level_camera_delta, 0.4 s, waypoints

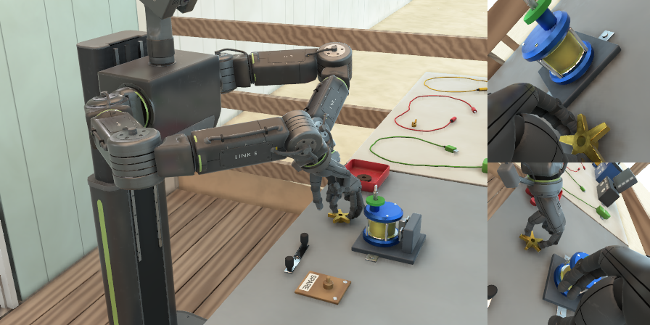R 149 579 1115, 1 100 -1, 71 0 71, 25, tips 12 21 104, 20 58 106, 5 58 105, -9 34 56, -18 33 50. L 215 700 1284, 0 100 0, -83 0 56, 24, tips 13 -20 105, 19 -54 106, 5 -58 106, -8 -34 53, -18 -33 48. Base. Camera 720, -1 40 92, 100 3 0

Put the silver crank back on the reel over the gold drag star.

R423575461501496501501t500499500i500500500m500500500r500500500l500500500 L500473499500500500485t500489498i500504499m500507498r500500496l501500496 B500500500
